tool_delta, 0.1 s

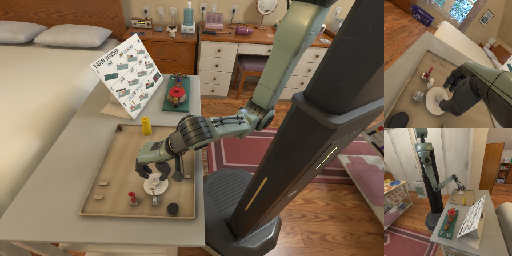R -98 553 328, 0 100 0, -96 0 29, 34, tips 19 30 149, 31 83 150, 8 83 150, -13 48 80. Base. Camera 630, 4 70 71, 100 -5 0

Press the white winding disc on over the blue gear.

R500501510500500500501t500499500i500500500m500500500r500500500 B500500500
